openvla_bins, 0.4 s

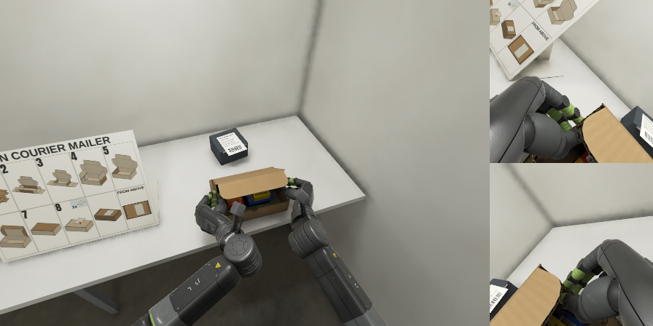R 119 62 719, -55 -28 78, 80 -43 41, 2, tips 14 38 124, 18 55 126, 4 54 126, -12 46 119, -23 49 108. L -85 101 683, 11 -40 91, 99 8 -8, 0, tips 17 -39 124, 24 -53 126, 3 -52 125, -12 -52 120, -23 -48 109. Base. Head -7 46. Camera 661, 0 -70 -72

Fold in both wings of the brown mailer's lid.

128 128 128 128 128 128 59 129 118 129 128 140 128 128 136 128 127 141 129 126 143 129 128 128 128 128 128 128 0 128 128 128 128 128 128 128 128 128 128 128 128 128 128 128 128 128 128 128 128
